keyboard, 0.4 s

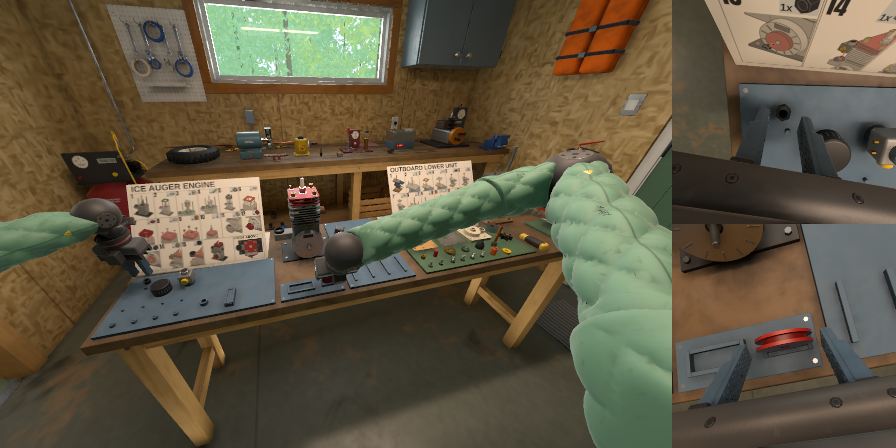R -11 470 509, -14 82 56, 97 0 25, 74. L -590 469 516, -1 99 14, 100 0 6, 31. Base. Camera 517, 0 50 86, 100 0 0

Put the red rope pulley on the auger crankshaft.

R> f11
